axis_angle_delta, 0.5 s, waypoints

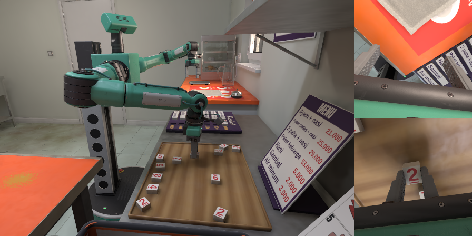R 456 -556 48, 0 1 -100, -23 -97 -1, 27. L 520 240 254, 0 0 -100, 56 -83 0, 110. Base. Camera 376 -1247 424, 2 95 -32, 100 -2 -2

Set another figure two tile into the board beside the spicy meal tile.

right position: 2.8 6.7 2.8; rotation: -0.16 0.34 0.93 0.8; gripper: 0.0
left position: 0.0 0.0 0.0
base: 0.0 0.0 0.0
